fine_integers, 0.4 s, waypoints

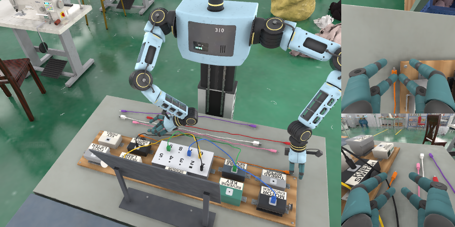R 289 -249 55, 22 -88 -42, -97 -24 0, 43, tips 18 -30 131, 19 29 131, -19 14 131, -19 -14 131. L 338 448 40, 14 17 -97, 99 0 14, 44, tips 19 30 131, 19 -30 131, -19 -8 131, -19 8 131. Base. Camera 1119 225 1085, -65 -29 -70, -33 94 -7
28905,-24852,5476,17332,-13493,11117,4288,1835,-2960,13109,1857,2948,13082,-1857,1399,13116,-1857,-1386,13099,33811,44759,3960,-21781,-22030,-3467,4418,1856,3020,13142,1857,-3019,13110,-1857,-824,13087,-1857,811,13136,0,0,0

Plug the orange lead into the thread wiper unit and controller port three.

28917,-24884,5462,17332,-13497,11115,4273,1833,-2964,13106,1857,2907,13078,-1857,1429,13112,-1857,-1395,13094,34125,44740,3329,-21781,-22027,-3501,4395,1856,3023,13145,1857,-3006,13155,-1857,-809,13084,-1857,803,13139,7,-6,0
